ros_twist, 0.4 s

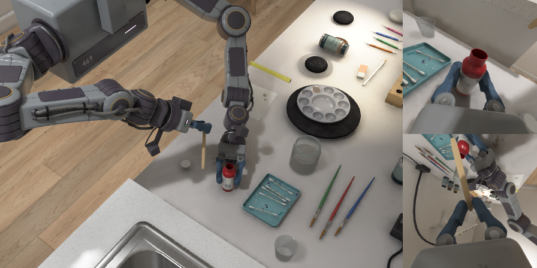R 419 -64 215, 44 64 -63, -89 20 -42, 9. L 488 -46 45, 46 -86 -21, -88 -47 0, 28. Base. Camera 841 -645 1025, -38 53 -76, 81 59 0

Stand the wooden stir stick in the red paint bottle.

right_twist: {linear: {x: 0.059, y: 0.016, z: -0.001}, angular: {x: 0.51, y: 0.17, z: -0.50}}
right_gripper: {position: 0.007}
left_twist: {linear: {x: 0.000, y: 0.000, z: 0.000}, angular: {x: 0.00, y: 0.00, z: 0.00}}
left_gripper: {position: 0.000}
cmd_vel: {linear: {x: 0.000, y: 0.000}, angular: {z: 0.000}}
